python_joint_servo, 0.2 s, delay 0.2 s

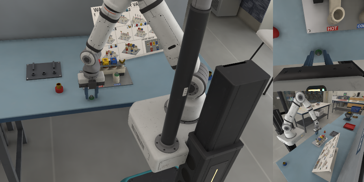R joints -49 32 126 0 22 57, 334 319 21, 0 0 -100, -12 -99 0, 32. Torso joints 526. Base. Camera -607 564 893, 68 -34 -65, -38 -92 9
arm.servo_j([-0.861, 0.566, 2.194, -0.002, 0.375, 0.987])
arm.gripper.move(0.032)
torso.move(0.526)
base.move(0.000, 0.000, 0.000)

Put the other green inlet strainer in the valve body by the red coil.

arm.servo_j([-0.861, 0.565, 2.194, -0.002, 0.376, 0.987])
arm.gripper.move(0.000)
